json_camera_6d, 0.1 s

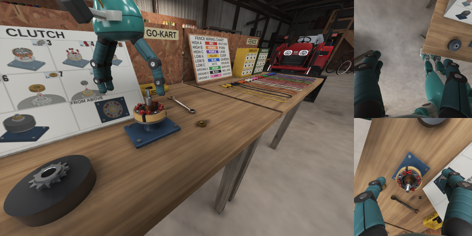R -101 -69 262, 1 87 50, -97 -11 21, 118, tips 0 -68 145, 12 67 147, -12 67 147. L -489 -130 -202, 0 87 50, 70 -36 62, 126, tips 0 75 145, 12 -74 147, -12 -74 147. Base. Head -46 30. Camera 213, 0 -87 -50
{"right": {"position": [-0.101, -0.069, 0.262], "rotation": [-0.233, 0.486, -0.842, -0.972, -0.108, 0.207], "gripper": 0.118, "thumb": [0.000, -0.068, 0.145], "index": [0.012, 0.067, 0.147], "middle": [-0.012, 0.067, 0.147]}, "left": {"position": [-0.489, -0.130, -0.202], "rotation": [-0.718, -0.347, 0.603, 0.696, -0.360, 0.621], "gripper": 0.126, "thumb": [0.000, 0.075, 0.145], "index": [0.012, -0.074, 0.147], "middle": [-0.012, -0.074, 0.147]}, "base": [0.000, 0.000, 0.000], "head": [-0.801, 0.519]}

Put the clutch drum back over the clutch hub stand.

{"right": {"position": [-0.108, -0.057, 0.255], "rotation": [-0.233, 0.486, -0.842, -0.972, -0.108, 0.207], "gripper": 0.117, "thumb": [0.000, -0.067, 0.145], "index": [0.012, 0.066, 0.147], "middle": [-0.012, 0.066, 0.147]}, "left": {"position": [-0.489, -0.130, -0.202], "rotation": [-0.718, -0.347, 0.603, 0.696, -0.360, 0.621], "gripper": 0.126, "thumb": [0.000, 0.075, 0.145], "index": [0.012, -0.074, 0.147], "middle": [-0.012, -0.074, 0.147]}, "base": [0.000, 0.000, 0.000], "head": [-0.800, 0.518]}
